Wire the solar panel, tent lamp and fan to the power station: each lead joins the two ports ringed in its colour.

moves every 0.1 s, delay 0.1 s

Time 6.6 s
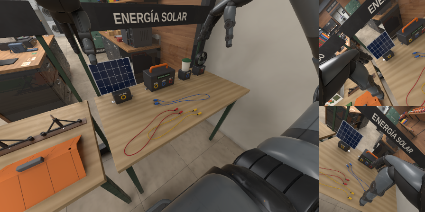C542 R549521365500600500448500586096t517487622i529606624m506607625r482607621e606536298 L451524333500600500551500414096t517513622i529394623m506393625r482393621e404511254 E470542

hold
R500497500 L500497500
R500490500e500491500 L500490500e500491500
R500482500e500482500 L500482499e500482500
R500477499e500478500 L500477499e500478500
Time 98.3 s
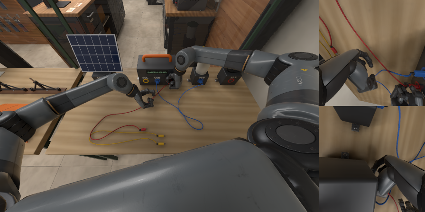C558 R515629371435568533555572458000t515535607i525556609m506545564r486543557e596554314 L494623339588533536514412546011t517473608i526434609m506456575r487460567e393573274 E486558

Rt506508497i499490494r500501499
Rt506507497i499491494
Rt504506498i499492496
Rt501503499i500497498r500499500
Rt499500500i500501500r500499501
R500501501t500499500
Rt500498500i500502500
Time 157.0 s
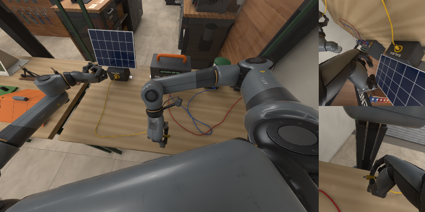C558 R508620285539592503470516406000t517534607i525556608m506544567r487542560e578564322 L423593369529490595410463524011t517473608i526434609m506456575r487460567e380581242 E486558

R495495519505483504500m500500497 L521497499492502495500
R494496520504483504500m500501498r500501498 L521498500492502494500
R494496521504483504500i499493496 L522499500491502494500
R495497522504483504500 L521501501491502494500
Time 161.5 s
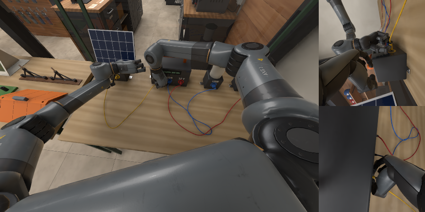C558 R497628372462586534573550454000t517534607i525556609m506545563r486543556e568555327 L473604384550534580414528542011t517473608i526434609m506456575r487460567e400582276 E486558

R501500507t503511494i499489493
R501500508t504513494i499487492
R501500509t505515493i499486491
R501500509t506516492i499484490
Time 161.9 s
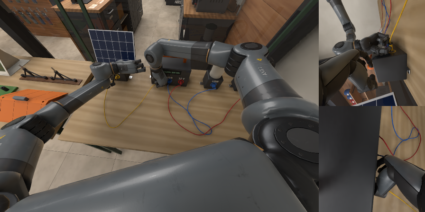C558 R497628373462586534573550454000t516535607i525556609m506545563r486543556e568555328 L473603384550534580414528542011t517473608i526434609m506456575r487460567e400582276 E486558

R501500509t506517491i499483488
R501500509
hold
hold
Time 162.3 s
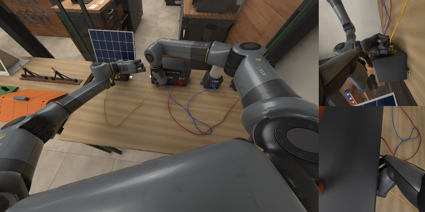C558 R497628375462586534573550454000t515536607i525556609m506545563r486543556e567555328 L473603384550533580414528542011t517473608i526434609m506456575r487460567e400582277 E486558

hold
R501500508504500500500t508518490i499481486
R501501508507500499500
R500501508505500499500
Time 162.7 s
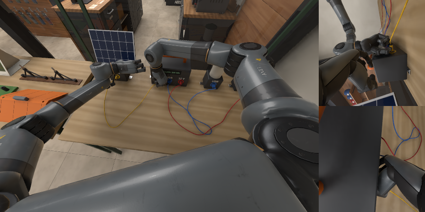C558 R497628375462585536573551455000t514536607i525556609m506545563r486543556e568555328 L473603384550534580414528542011t517473608i526434609m506456575r487460567e400582277 E486558

hold
R501500507
hold
hold
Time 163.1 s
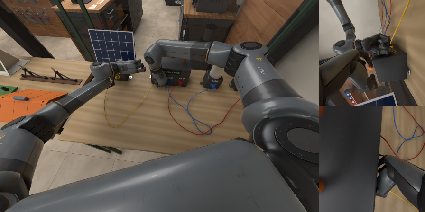C558 R497628376463584539573552457000t514536607i525556609m506545563r486543556e568555328 L473603384550534580414528542011t517473608i526434609m506456575r487460567e400582277 E486558

R501500504
R500500502
R500500500
R500500499
R500500499
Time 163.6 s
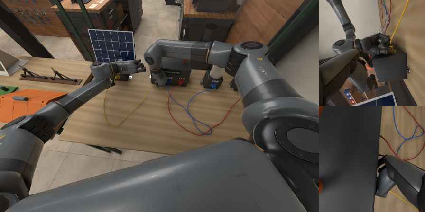C558 R497628375463584539573553457000t515536607i525556609m506545563r486543556e568554327 L473604384550534580414528542011t517473608i526434609m506456575r487460567e400582276 E486558

Rt508517491
Rt508513494i499485490r500501499
Rt507508496i499489493m500501499
Rt505506497i499492495
Rt501502499i500497499m500499500r500499500
Rt499500500i500501500m500499501r500499501
Rt499500500
Rt500499500i500502500 L500500500
Rt500498500i500502500
Rt501494500i501507500m500500502r500499501
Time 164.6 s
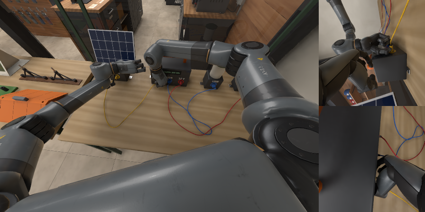C558 R497628375463584539573553457001t515534607i525558609m506545563r486543557e568554327 L473604384550534580414528542011t517473608i526434609m506456575r487460567e400582276 E486558

Rt501491501i501509499m500500506r500499505
R500500500t502494500r500499505
Rt501498500i500503500m500500506r500499505
Rm500500506r500499505
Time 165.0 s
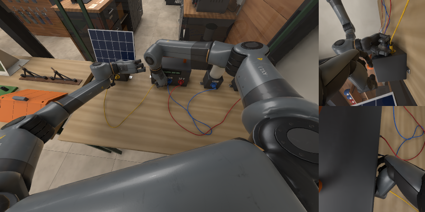C558 R497628375463584539573553457013t516526608i526567608m506544569r487542561e568554327 L473604384550534580414528542011t517473608i526434609m506456575r487460567e400582276 E486558

Rt501501500i500499500r500499505
R500500499i500499500m500500504
R500500497
R500500497
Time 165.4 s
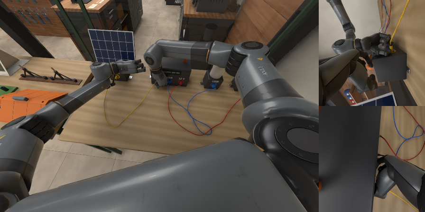C558 R497628374463584539573553457011t517527608i526566609m506544574r487540566e568554327 L473604384550534580414528542011t517473608i526434609m506456575r487460567e400582276 E486558

R500499498
hold
hold
hold
R500496490t500494500i501506500 L499496495
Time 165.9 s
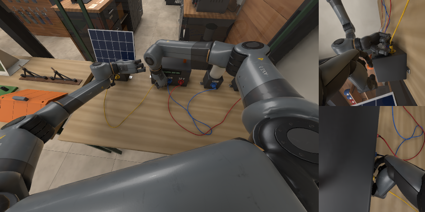C558 R497628374463584539573553457011t517527608i526566609m506544575r487540566e568554327 L473604384550534580414528542011t517473608i526434609m506456575r487460567e400582276 E486558

R501491481t500488501i501511500 L499491490
R502483478t500488502i501511500 L499487485
R503476478t500492500 L498485482
R503469474500500500500i500504500 L498485482
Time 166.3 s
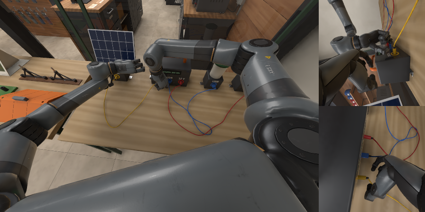C558 R498623366463584539573553457027t517516609i527576609m506544575r487540566e572552326 L472600379549534580414528542011t517473608i526434609m506456575r487460567e396580273 E486558

R501464470t500499499 L498485482
R499465466i500501500 L499487484
R497470465 L499489487
R497476471 L499491490
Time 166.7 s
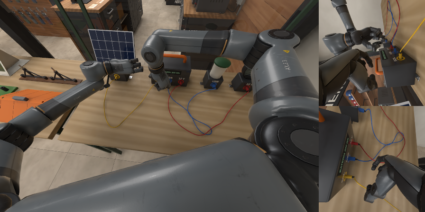C558 R498608353463584540573553457030t517515608i527578609m506544575r487540566e577545325 L471594372549534580413528542011t517473608i526434609m506456575r487460567e390578267 E486558

R498484479 L499493492
R499492489
R500498497 L500499499
R500500500
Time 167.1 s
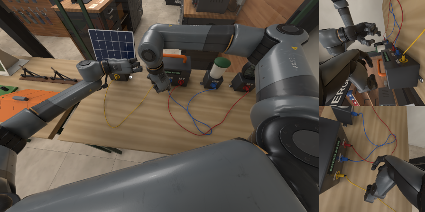C558 R497602345463584540573553457030t517515608i527578609m506544575r487540566e578542324 L471591369550534580414528542011t517473608i526434609m506456575r487460567e388577265 E486558

hold
hold
hold
hold
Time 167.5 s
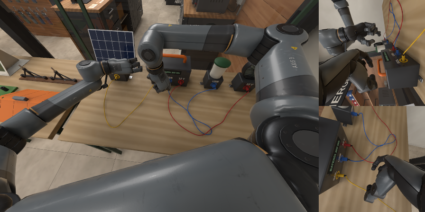C558 R497602345463584540573553457030t517515608i527578609m506544575r487540566e578542324 L471591369550534580414528542011t517473608i526434609m506456575r487460567e388577265 E486558

hold
hold
hold
hold
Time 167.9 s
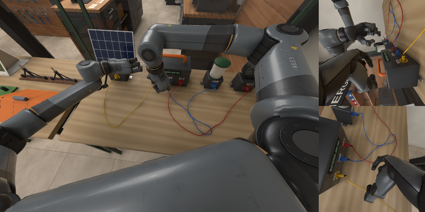C558 R497602345463584540573553457030t517515608i527578609m506544575r487540566e578542324 L471591369550534580414528542011t517473608i526434609m506456575r487460567e388577265 E486558

done
